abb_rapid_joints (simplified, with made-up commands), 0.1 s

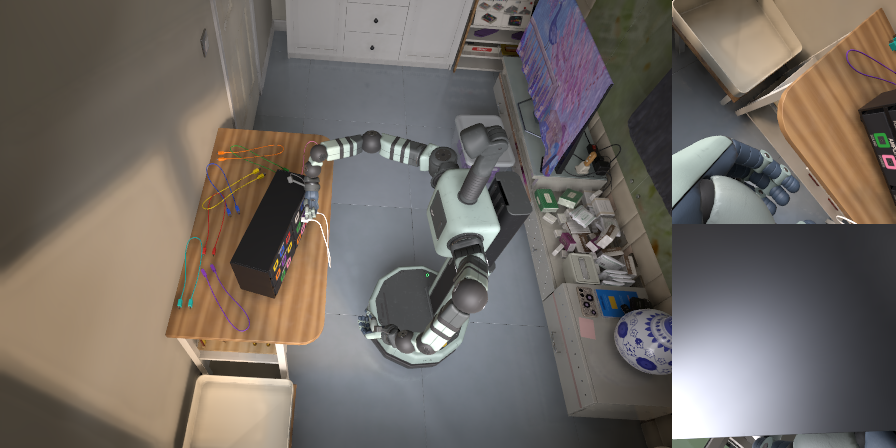R joints 77 38 106 62 66 -36 42, 581 -114 193, 17 98 2, -12 4 -99, 3, tips 13 27 104, 14 47 105, 6 38 54, -8 36 48. L joints 154 38 -41 120 -43 -22 52, 411 307 221, 28 -94 -18, -43 -29 85, 24, tips 12 -21 104, 18 -58 106, 3 -57 105, -10 -58 102. Torso joints 714. Base. Camera 637 868 1658, -10 -54 -83, -99 9 5
T_ROB_R: MoveAbsJ [77.5,38.4,106.5,62.2,65.7,-35.7,42.5], v10, fine, tool0;
T_ROB_R: g_MoveTo 2.8;
T_ROB_R: Set_thumb [12.6,26.8,104.3];
T_ROB_R: Set_index [13.6,46.5,105.3];
T_ROB_R: Set_middle [5.7,37.8,53.7];
T_ROB_R: Set_ring [-8.2,35.6,47.7];
T_ROB_L: MoveAbsJ [154.3,37.6,-40.7,120.1,-42.9,-21.7,51.9], v10, fine, tool0;
T_ROB_L: g_MoveTo 23.6;
T_ROB_L: Set_thumb [12.4,-21.4,104.1];
T_ROB_L: Set_index [17.6,-57.9,105.6];
T_ROB_L: Set_middle [3.5,-57.3,105.0];
T_ROB_L: Set_ring [-10.4,-57.8,102.2];
Set_torso [714.1];
Set_base [0.0,0.0,0.0];

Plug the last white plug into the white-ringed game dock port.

T_ROB_R: MoveAbsJ [82.5,31.2,94.4,47.7,68.5,-47.5,32.6], v600, fine, tool0;
T_ROB_R: g_MoveTo 0.0;
T_ROB_R: Set_thumb [14.1,41.3,99.8];
T_ROB_R: Set_index [16.1,33.0,99.8];
T_ROB_R: Set_middle [5.7,37.7,53.5];
T_ROB_R: Set_ring [-8.2,36.6,47.0];
T_ROB_L: MoveAbsJ [153.8,37.4,-39.7,119.6,-42.5,-21.5,52.6], v40, fine, tool0;
T_ROB_L: g_MoveTo 23.5;
T_ROB_L: Set_thumb [12.6,-21.1,104.1];
T_ROB_L: Set_index [17.6,-57.8,105.6];
T_ROB_L: Set_middle [3.5,-57.5,105.1];
Set_base [0.4,0.0,0.0];
